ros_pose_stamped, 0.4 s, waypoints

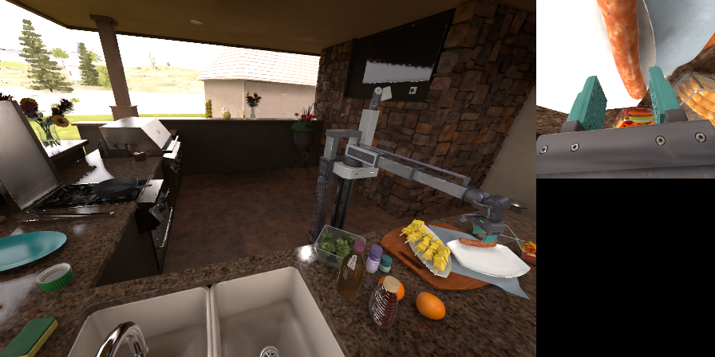R 916 61 1007, 1 21 -98, -90 43 8, 49. Base. Camera 1320 -1181 1592, -87 30 -40, 31 95 4
pose: {position: {x: 0.9161, y: 0.0612, z: 1.0065}, orientation: {x: -0.526, y: 0.843, z: 0.088, w: 0.062}}
gripper: {position: 0.0489}
base: {forward: 0.0000, left: 0.0000, turn_left: 0.000}

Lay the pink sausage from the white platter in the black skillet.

pose: {position: {x: 0.9162, y: 0.0611, z: 0.9572}, orientation: {x: -0.526, y: 0.843, z: 0.092, w: 0.064}}
base: {forward: 0.0000, left: -0.0001, turn_left: 0.000}
